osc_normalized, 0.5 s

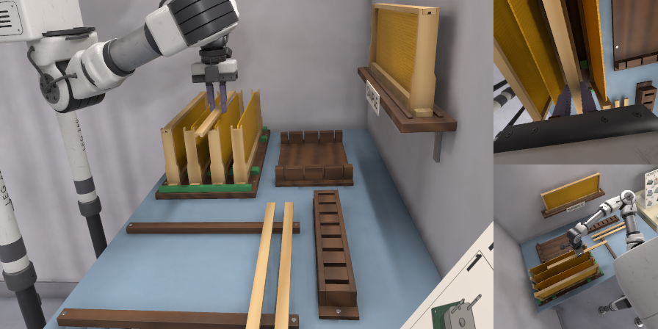R 493 236 202, 0 -1 -100, 100 -1 0, 18. Base. Camera 714 -818 458, -14 92 -36, 99 12 -7

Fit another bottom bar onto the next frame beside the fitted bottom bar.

[-0.283, 0.689, -0.002, 0.000, 0.000, 0.000, 1.00, 0.000, 0.000, 0.000]
